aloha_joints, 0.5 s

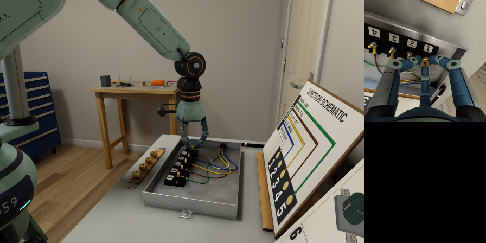R joints -33 42 87 -5 45 -41, 462 315 40, 1 0 -100, 21 98 0, 17, tips 0 -16 147, 14 9 146, -14 8 146. Torso joints 290. Base. Camera 622 -348 343, -26 91 -31, 96 26 -3
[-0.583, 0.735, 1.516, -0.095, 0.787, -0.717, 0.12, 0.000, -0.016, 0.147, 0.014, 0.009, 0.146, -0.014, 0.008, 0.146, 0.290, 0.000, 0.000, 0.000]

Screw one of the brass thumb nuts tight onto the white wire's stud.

[-0.582, 0.732, 1.518, -0.086, 0.785, 0.388, 0.01, 0.000, -0.006, 0.142, 0.001, 0.001, 0.140, -0.003, 0.000, 0.140, 0.290, 0.000, 0.000, 0.000]
